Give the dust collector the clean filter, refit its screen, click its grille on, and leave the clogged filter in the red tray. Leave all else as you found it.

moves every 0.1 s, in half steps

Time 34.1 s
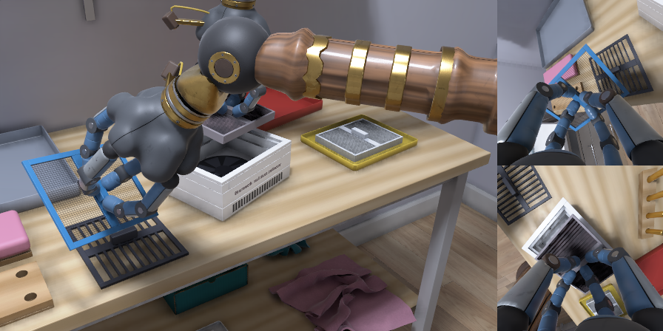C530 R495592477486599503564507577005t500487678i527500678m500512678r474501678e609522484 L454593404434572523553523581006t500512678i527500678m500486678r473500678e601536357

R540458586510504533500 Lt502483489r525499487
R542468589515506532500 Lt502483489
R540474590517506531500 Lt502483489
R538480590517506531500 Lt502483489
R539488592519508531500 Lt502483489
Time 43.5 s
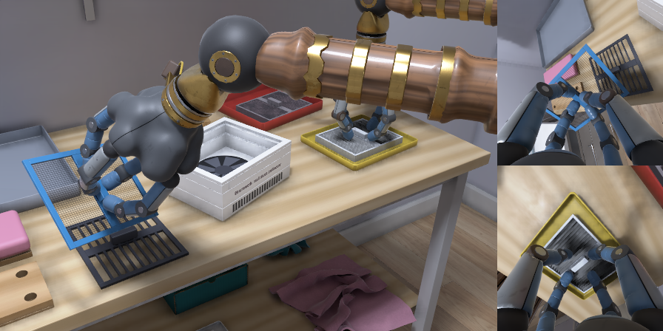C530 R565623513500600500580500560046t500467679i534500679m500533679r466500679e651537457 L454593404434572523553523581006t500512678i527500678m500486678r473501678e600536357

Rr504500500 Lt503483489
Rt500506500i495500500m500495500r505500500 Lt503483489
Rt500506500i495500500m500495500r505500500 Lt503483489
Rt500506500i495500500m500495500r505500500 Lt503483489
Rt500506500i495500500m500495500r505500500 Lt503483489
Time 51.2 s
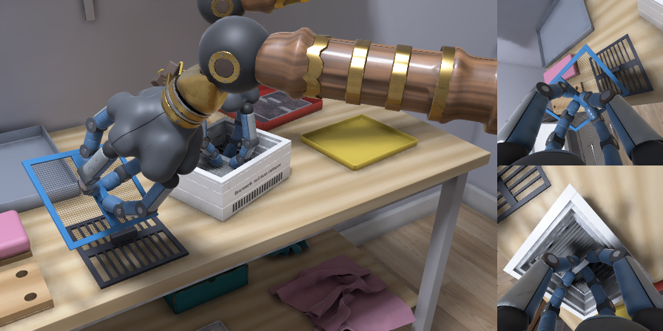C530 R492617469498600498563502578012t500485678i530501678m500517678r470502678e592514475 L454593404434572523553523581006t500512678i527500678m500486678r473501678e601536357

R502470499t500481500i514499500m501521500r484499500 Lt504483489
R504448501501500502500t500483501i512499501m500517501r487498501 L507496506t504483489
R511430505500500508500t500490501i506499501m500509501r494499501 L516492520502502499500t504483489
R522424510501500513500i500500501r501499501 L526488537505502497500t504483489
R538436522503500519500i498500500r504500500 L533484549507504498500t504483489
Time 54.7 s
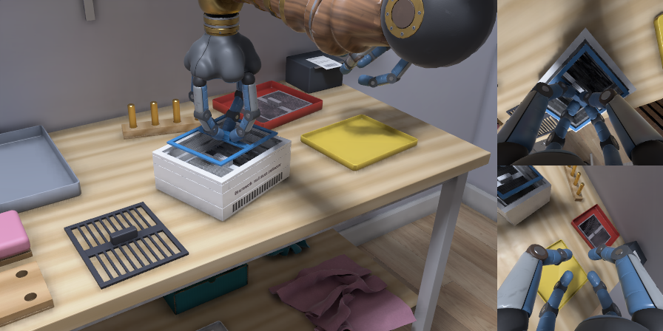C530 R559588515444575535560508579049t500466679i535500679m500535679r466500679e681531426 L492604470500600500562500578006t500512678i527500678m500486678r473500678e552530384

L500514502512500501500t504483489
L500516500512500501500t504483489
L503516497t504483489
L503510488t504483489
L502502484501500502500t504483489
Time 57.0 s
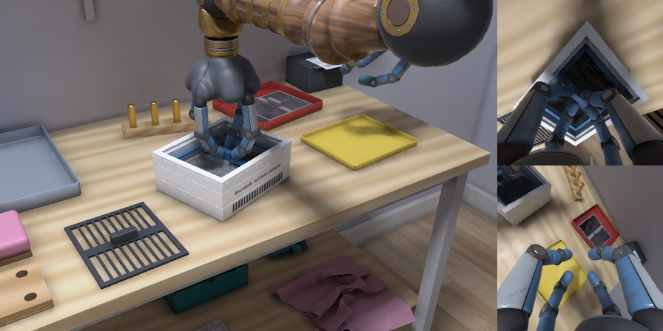C530 R559588515444575535560508579049t500466679i535500679m500535679r466500679e681531426 L492613470500600501562499578011t500514678i529500678m500484678r471501678e551529384

L500486498t500516500i510500500m500486500r490500500
L502466499t500520501i515500501m500481501r485500501
L499454496501494502500t500518501i514500501m500482501r487499501
L494450490505486505500i507500501r493499501
L488456481511478507500i501500500r499500500
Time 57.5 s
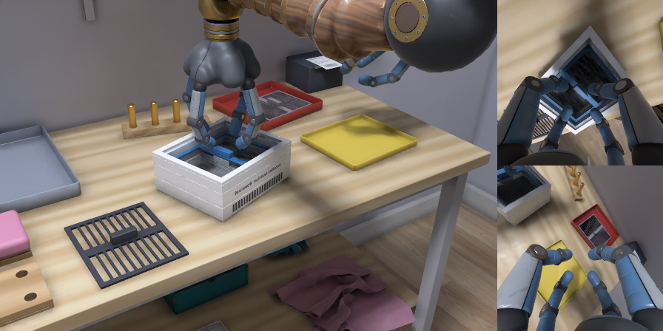C530 R559588515444575535560508579049t500466679i535500679m500535679r466500679e681531426 L491604469498600503558499581052t500536679i544500679m500464678r456500679e553531382

L479468470514474510500i497500500r502500500
L472480462514472512500i496500500r504500500
L471486460514470512500i495500500r505500500
L471492458514470510500i495500500r505500500
L469494457516470510500
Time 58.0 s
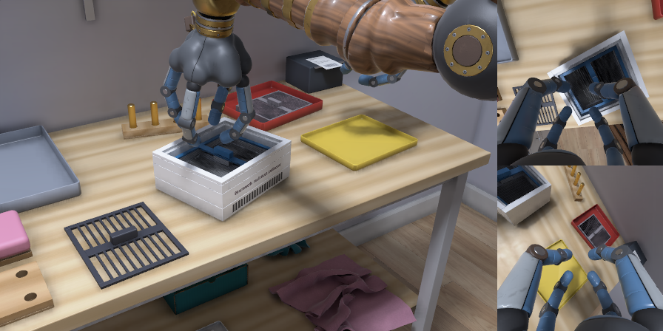C530 R559588515444575535560508579049t500466679i535500679m500535679r466500679e681531426 L484598459487598514535491593055t500537679i539500679m500463679r461500679e564535373

L469496457516470512500
L469500457516470512500
L471502460516472510500
L469502457516472510500
L471502458517472513500
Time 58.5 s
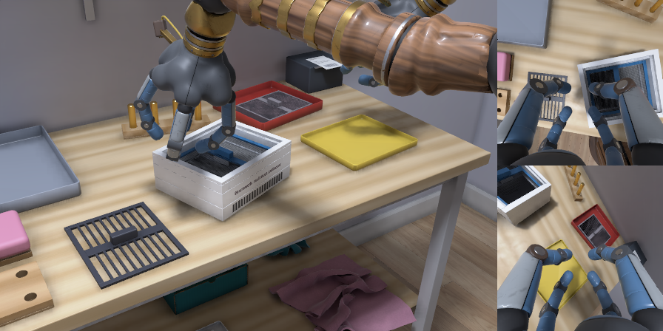C530 R559588515444575535560508579049t500466679i535500679m500535679r466500679e681531426 L474598448472593523509478597055t500537679i537500679m500463679r463500679e575537367

L469502459517472513500
L471504460518472511500
L471504458518472511500
L469504457518472511500
L469504459520472511500
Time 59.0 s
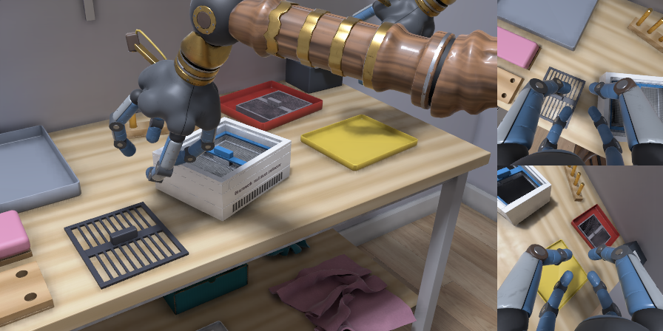C530 R559588515444575535560508579049t500466679i535500679m500535679r466500679e681531426 L465599437456585529486462591055t500537679i537500679m500463679r463500679e585537362

L469504459520472511500
L471506460519474513500
L472504462517476513500
L476502465516478510500
L481500470515482508500
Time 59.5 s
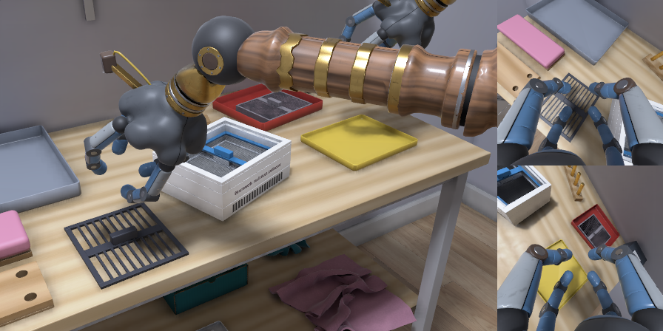C530 R559588515444575535560508579049t500466679i535500679m500535679r466500679e681531426 L456600427441575531470444577055t500537679i537500679m500463679r463500679e591537360

L485502476513486507500
L491500485507492506500
L498498493
hold
hold
L502500500500500500500
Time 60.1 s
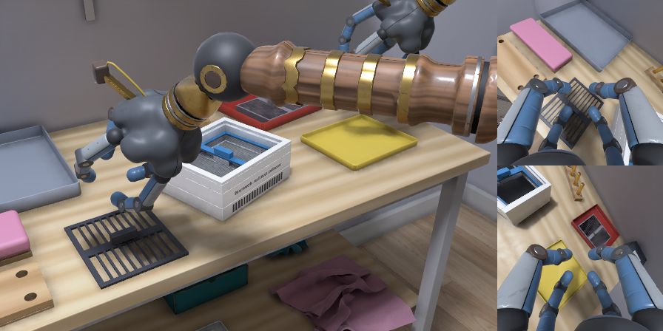C530 R559588515444575535560508579049t500466679i535500679m500535679r466500679e680531426 L453600423436571531467439572055t500537679i537500679m500463679r463500679e593537360

L502504500498500493500
L500510500495500488500
L500516500490500481500
L500524500488500474500
L498526501485500469500
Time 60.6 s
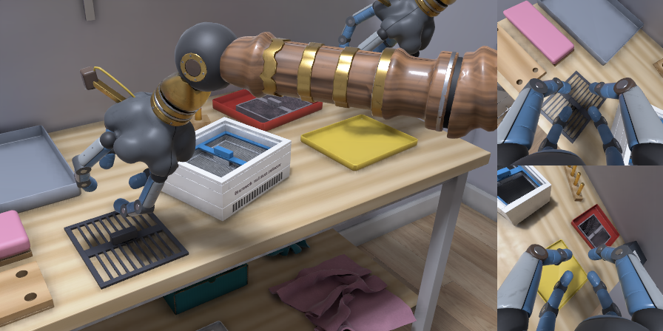C530 R559588515444575535560508579049t500466679i535500679m500535679r466500679e680531426 L453605423447581526459449575055t500537679i537500679m500463679r463500679e585537362

L500528502483500467500
L500528502483500467500
L498528501485500468500
L498528501485500468500
L498528500483500467500
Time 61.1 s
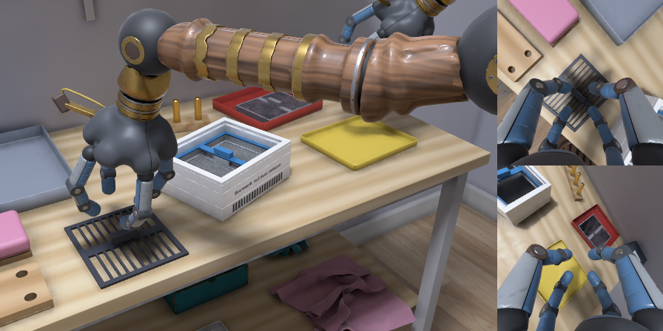C530 R559588515444575535560508579049t500466679i535500679m500535679r466500679e681531426 L453614423474596513447475581055t500537679i537500679m500463679r463500679e564535367

L498528500483500469500
L498528501485500469500
L500526502490500475500
L500526500492500482500
L502528500494500490500
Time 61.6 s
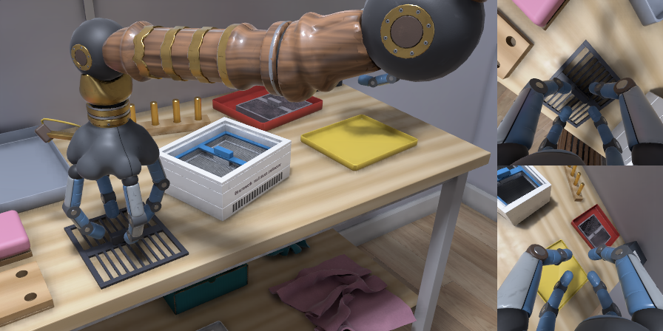C530 R559588515444575535560508579049t500466679i535500679m500535679r466500679e681531426 L453623423499600501444499583055t500537679i537500679m500463679r463500679e544529374

L502526500e477490502
L502516499
hold
L502496500
hold
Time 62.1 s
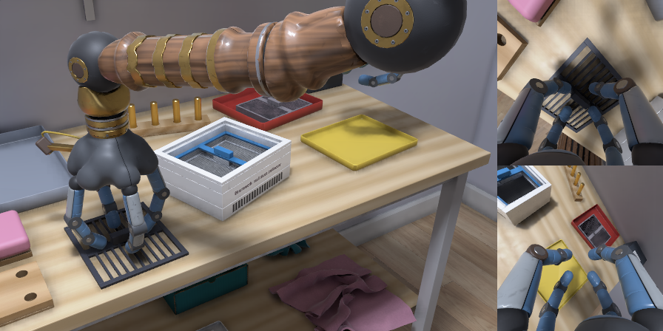C530 R559588515444575535560508579049t500466679i535500679m500535679r466500679e681531426 L453627423500600500444500583055t500537679i537500679m500463679r463500679e541528374

hold
hold
Lt500495500i496500500m500504500r504500500
hold
Lt500495500i496500500m500504500r504500500
Lt500495500i495500500m500505500r505500500
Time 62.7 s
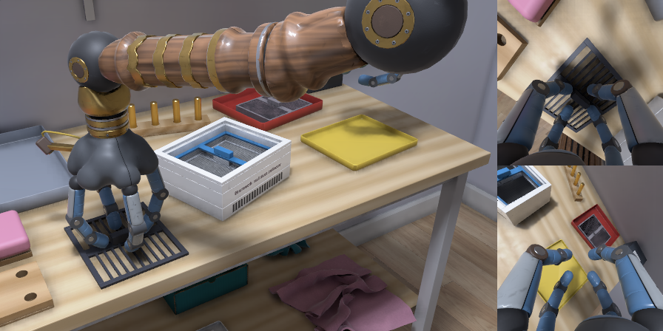C530 R559588515444575535560508579049t500466679i535500679m500535679r466500679e681531426 L453627423500600500444500583046t500532679i533500679m500466679r467500679e541528374

Lt500495500
Lt500495500i495500500m500505500r505500500
Lt500495500i495500500m500505500r502500500
Lt500495500i500499500m500505500r499500500
Lt500495500i501500500m500505500r500500499
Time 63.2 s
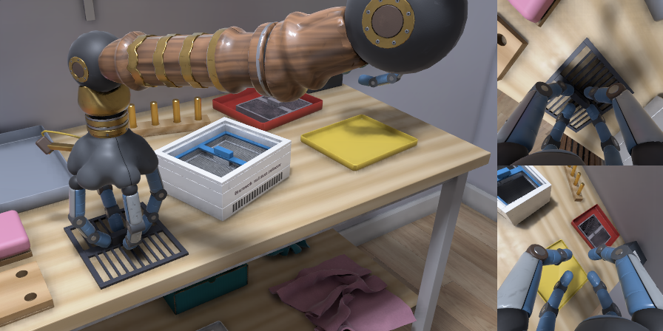C530 R559588515444575535560508579049t500466679i535500679m500535679r466500679e681531426 L453627423500600500444500583030t500524679i530500679m500474679r468500679e541528374

Lt500495500i501500499m500505500
Lt500495500m500505500
Lt500495500m500505500
Lt500495500m500505500
Lt500494500m500505500
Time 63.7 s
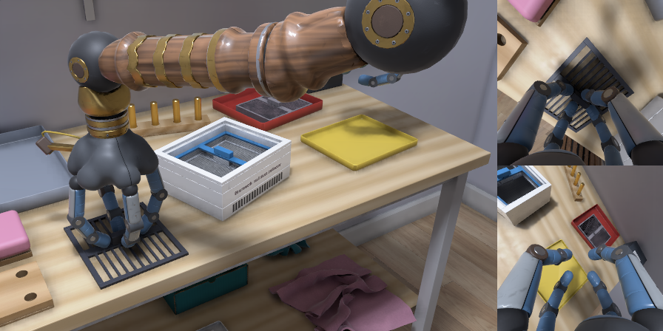C530 R559588515444575535560508579049t500466679i535500679m500535679r466500679e681531426 L453627423500600500444500583016t500516679i531500679m500481679r469500679e541528374

Lt500494500m500506500
Lt500500499m500506499
Lt500498499i499500500m500502499r501500500
Lt500490494i488500495m500512492r512500495
Lt500482490i478500489m500521486r522500489
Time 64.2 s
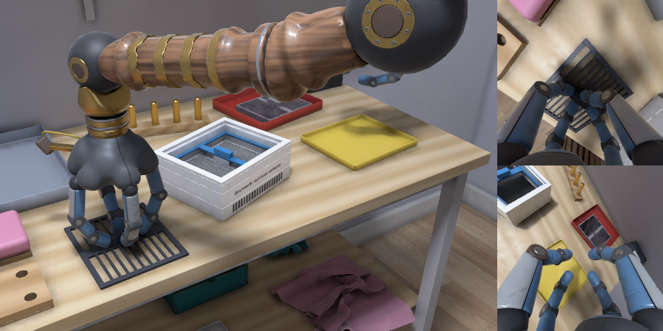C530 R559588515444575535560508579049t500466679i535500679m500535679r466500679e681531426 L453627423500600500444500583009t500513679i529500678m500484679r470500678e541528374

Lt500479487i472500485m500528481r528500485
hold
Lr526501486
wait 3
L502478499
L502458500
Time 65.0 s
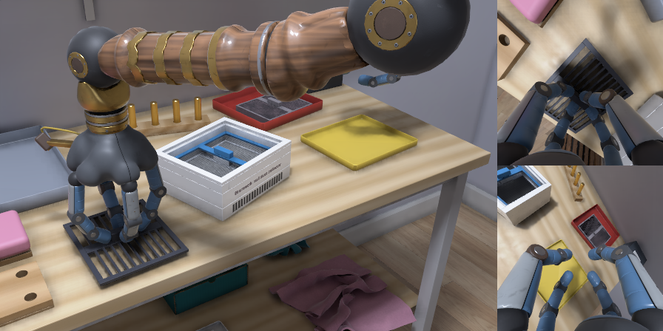C530 R559588515444575535560508579049t500466679i535500679m500535679r466500679e681531426 L453624423500600500444500583008t500512678i529500678m500484678r471500678e542528374

L504440501500508500500
L505428503500516500500
L508420508500524500500
L515422516500532498500
L523426524499534498500
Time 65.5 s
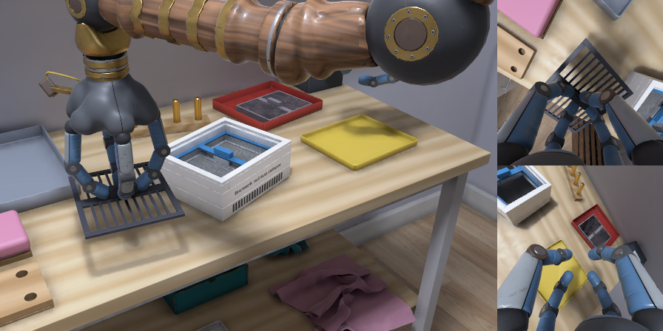C530 R559588515444575535560508579049t500466679i535500679m500535679r466500679e681531426 L455604425500600501462499593008t500512678i529500678m500484678r471500678e546530372

L527430531498534500500
L534436539498536500500
L538444545499536498500
L543454550500534498500
L548462555500534498500
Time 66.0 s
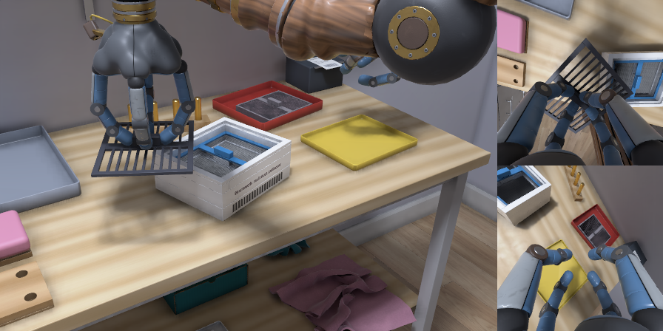C530 R559588515444575535560508579049t500466679i535500679m500535679r466500679e681531426 L465589437499600500495500600008t500512678i529500678m500484678r471500678e548530374

L554472559499534498500
L553482560500534500500t500481488i474502486
L553492560500534500500e498496510
L553500560500534498500
L552510558500534498500
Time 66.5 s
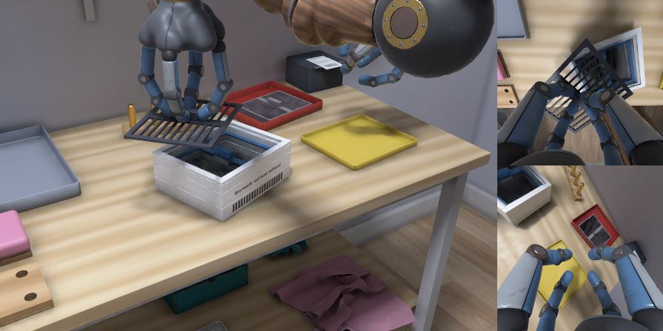C530 R559588515444575535560508579049t500466679i535500679m500535679r466500679e681531426 L480587454500600500528500596008t500512678i529500678m500485678r471500678e549530377

L552518558500534500500
L548528555502534500500
L545536550502534499500
L538542538502530499500
L526544527502526500500
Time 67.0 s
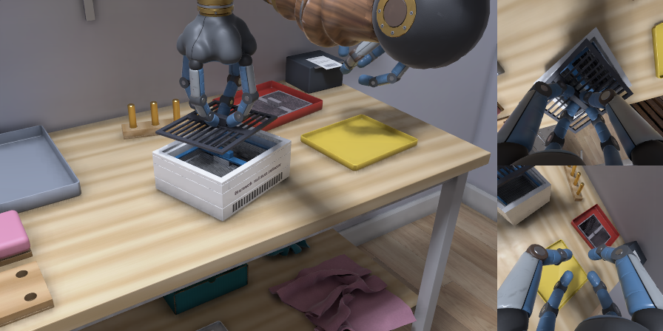C530 R559588515444575535560508579049t500466679i535500679m500535679r466500679e681531426 L491597468500600500556500583008t500512678i529500678m500485678r471500678e549529382

L517542516502520500500
L508534508502512500500
L504518501502506500500
L500504498
L500498498
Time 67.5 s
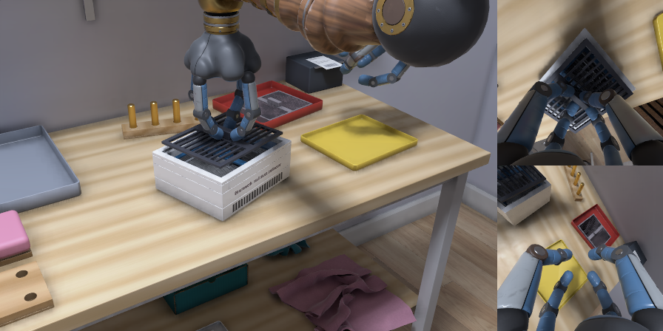C530 R559588515444575535560508579049t500466679i535500679m500535679r466500679e681531426 L492603470500600500563500578008t500512678i529500678m500485678r471499678e549529383

hold
hold
L502500500506498501500
L501504502512498503500
L502510500512500503500r526502486
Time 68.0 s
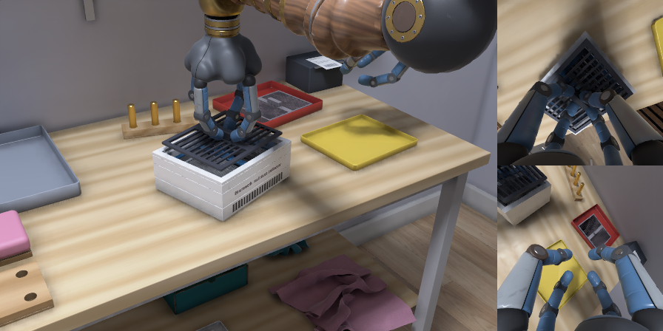C530 R559588515444575535560508579049t500466679i535500679m500535679r466500679e681531426 L492604471499600505562496578008t500512678i529500678m500485678r471500678e552530381

L500514498508500502500
L502508490
L504502483
L503500486
L502502492498500500500
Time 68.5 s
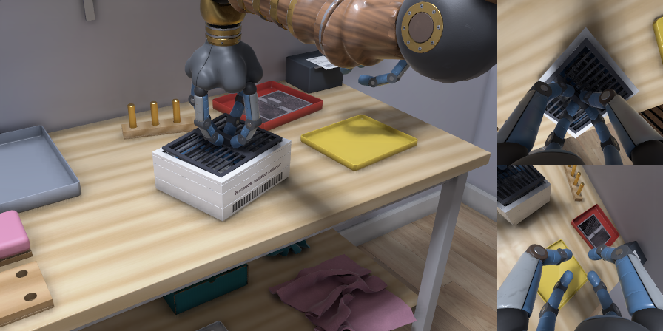C530 R559588516444575535560508579049t500466679i535500679m500535679r466500679e681531426 L492606469498600508562495578008t500512678i529500678m500485678r472500678e555531378

L501506496492500498500
L502508499488500497500
L502508500488500497500
L502506500492500498500
L502508500
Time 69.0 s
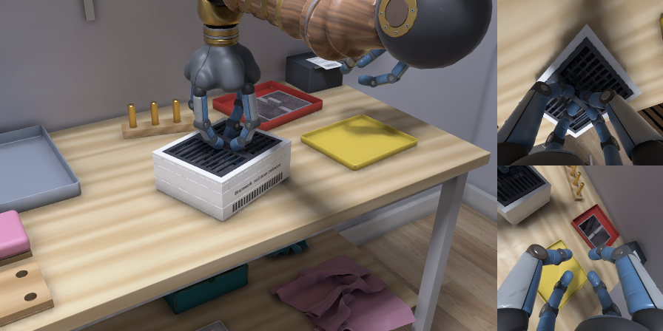C530 R559588515444575535560508579049t500466679i535500679m500535679r466500679e681531426 L492608470500600501562499578008t500512678i529500678m500485678r472500678e550529382

L502512500
L504516499
L505524497
L503524497
L503522497i474500486r526500486
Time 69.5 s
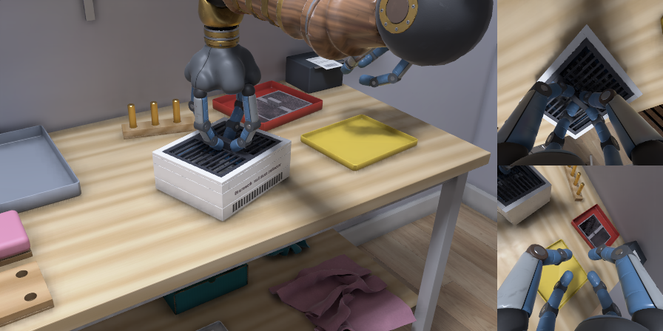C530 R560588515444575535560508579049t500466679i535500679m500535679r466500679e681530426 L492608470500600501562499578007t500511678i529500678m500485678r472500677e550529383

L502510499
L502500499
L502496499
L502492499
hold
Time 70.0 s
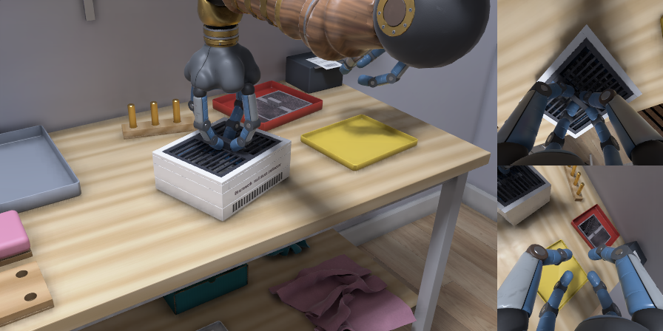C530 R559588516444575535560508579049t500466679i535500679m500535679r466500679e681531426 L492608470500600500562499578008t500512678i529500678m500485678r471499678e550529383

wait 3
L502494500t500485491i480500490m500522487r520501490
L502496500t500495497i493500497m500508496r507500497
Lt500501500i501500500m500499500r499500500
Lt500501500i501500500
L502496499t500502500i501500500m500499500r499500500
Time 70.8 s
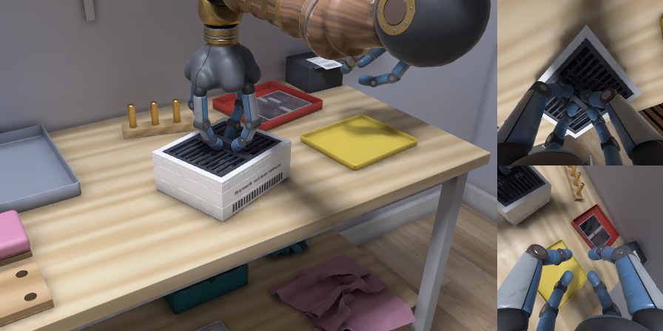C530 R559588515444575535560508579049t500466679i535500679m500535679r466500679e681531426 L492608470500600500562500578012t500514679i531500678m500482679r469499678e550529383

L500492498t500502499i502500499m500499499r499500499
L500478498t500507500i505500500m500493499r495500500
L501464496501500502500t500517500i512500500m500485499r487501500e496500493
L497452487508500508500t500521501i515500501m500482501r484501501e519512474
L493446471517500515500i511500501m500487501r489501501
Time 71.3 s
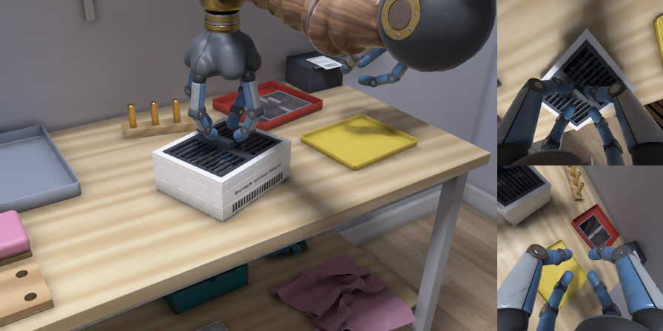C530 R559588516444575535560508579049t500466679i535500679m500535679r466500679e681531426 L492600469497600503562499578041t500530679i541500678m500470678r458500678e552530380

L487450453520500519500i504500500r496500500
L478458439521500522500i499500500r502500500
L472470431522498526500i497500500r504500500
L471480427520498528500i496500500r504500500
L471488425518498529500i495500500r504500500
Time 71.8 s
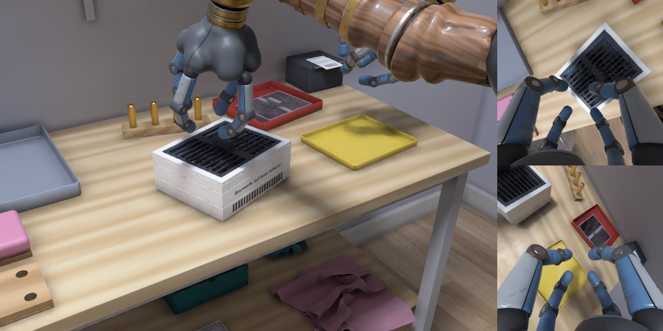C530 R559588515444575535560508579049t500466679i535500679m500535679r466500679e681531426 L485590454477594524562496578055t500537679i543500679m500463679r457500679e577537367

L471492427515498531500i495500500r504500500
L471496427513498532500i495500500r505500500
L473498427513498532500
L476500432511496530500r502500500
L479500441508496527500
